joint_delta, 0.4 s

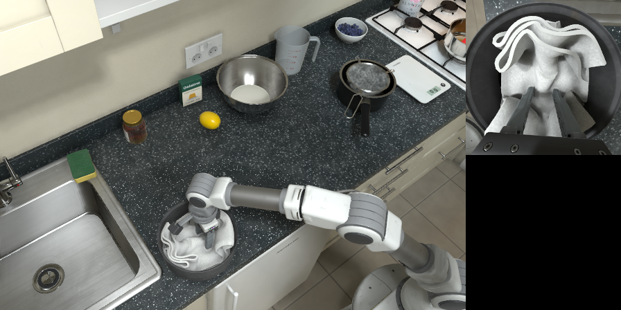R joints -46 45 -11 63 8 72 129, 489 392 27, 0 0 -100, 100 -6 0, 40. Torso joints 194. Camera 76 655 1059, 46 -38 -80, -59 -81 5

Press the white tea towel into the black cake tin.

R500495499497499512501504
